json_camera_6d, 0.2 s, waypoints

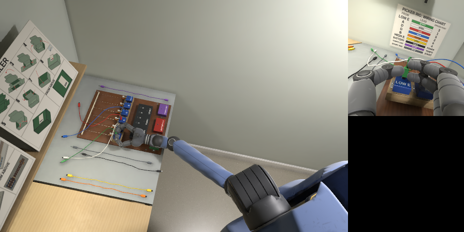R -349 103 1658, -98 -19 6, 19 -92 35, 6, tips 0 -15 158, 15 13 160, -15 13 160. Base. Camera 1557, 12 -54 -83
{"arm": {"position": [-0.349, 0.103, 1.658], "rotation": [0.013, -0.350, -0.937, 0.194, -0.918, 0.346], "gripper": 0.006, "thumb": [0.000, -0.015, 0.158], "index": [0.015, 0.013, 0.160], "middle": [-0.015, 0.013, 0.160]}, "base": [0.000, 0.000, 0.000]}

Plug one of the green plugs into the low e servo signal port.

{"arm": {"position": [-0.348, 0.102, 1.658], "rotation": [0.010, -0.351, -0.936, 0.194, -0.918, 0.347], "gripper": 0.000, "thumb": [0.000, -0.011, 0.156], "index": [0.015, 0.010, 0.158], "middle": [-0.015, 0.010, 0.158]}, "base": [0.000, 0.000, 0.000]}
